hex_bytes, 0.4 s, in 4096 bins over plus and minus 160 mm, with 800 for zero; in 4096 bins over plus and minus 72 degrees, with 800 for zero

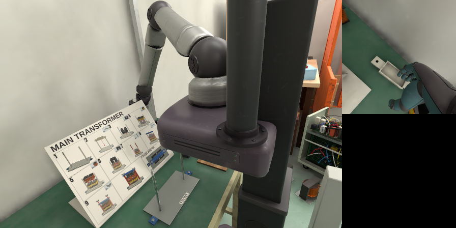R -218 483 883, 25 95 -18, -86 30 41, 64, tips 15 8 125, 21 86 126, 4 87 125, -12 87 122, -27 89 109. Base. Camera 539, -5 42 91, 99 12 0

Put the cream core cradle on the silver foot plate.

8069177BF6E77C8807567800800800800800800800800800800800800800800800800800800
